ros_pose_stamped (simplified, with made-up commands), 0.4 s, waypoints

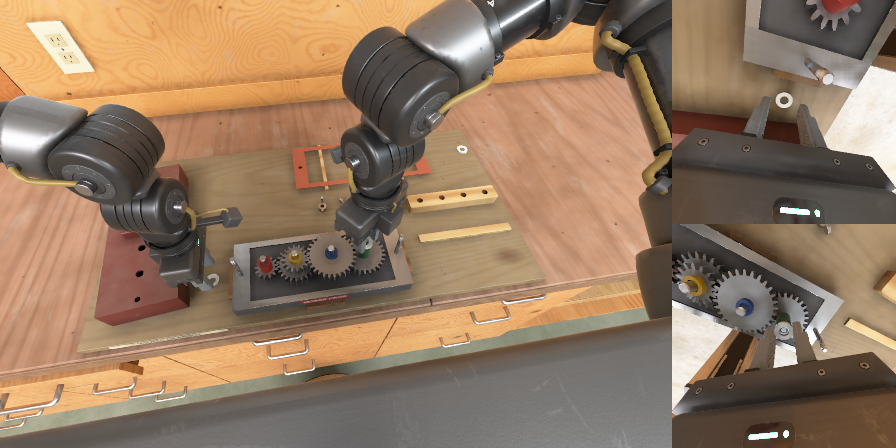R 373 -105 116, 0 1 -100, 61 -79 0, 25. L 384 185 54, 0 0 -100, -100 -1 0, 38. Base. Head -9 57. Camera 119 -12 568, 54 -9 -84, -16 -99 0
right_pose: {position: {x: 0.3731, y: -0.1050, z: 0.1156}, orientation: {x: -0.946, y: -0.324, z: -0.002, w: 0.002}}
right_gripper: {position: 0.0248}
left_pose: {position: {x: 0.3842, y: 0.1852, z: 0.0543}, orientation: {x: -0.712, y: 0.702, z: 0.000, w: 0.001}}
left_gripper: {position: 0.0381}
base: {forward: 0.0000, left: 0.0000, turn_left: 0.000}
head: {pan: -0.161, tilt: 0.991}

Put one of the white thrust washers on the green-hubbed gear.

right_pose: {position: {x: 0.3730, y: -0.1046, z: 0.1055}, orientation: {x: -0.946, y: -0.324, z: -0.001, w: 0.002}}
right_gripper: {position: 0.0001}
left_pose: {position: {x: 0.3844, y: 0.1855, z: 0.0542}, orientation: {x: -0.712, y: 0.702, z: 0.000, w: 0.002}}
